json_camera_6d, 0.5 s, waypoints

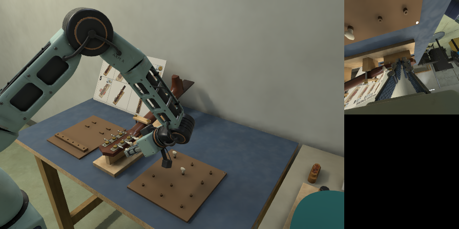R -145 130 959, -61 33 72, -59 42 -69, 7. Base. Camera 672, -2 -87 -50
{"arm": {"position": [-0.145, 0.130, 0.959], "rotation": [0.526, 0.848, 0.062, -0.592, 0.418, -0.689], "gripper": 0.007}, "base": [0.000, 0.000, 0.000]}

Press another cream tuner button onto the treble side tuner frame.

{"arm": {"position": [-0.149, 0.130, 0.960], "rotation": [0.517, 0.853, 0.068, -0.592, 0.414, -0.691], "gripper": 0.000}, "base": [0.000, 0.000, 0.000]}
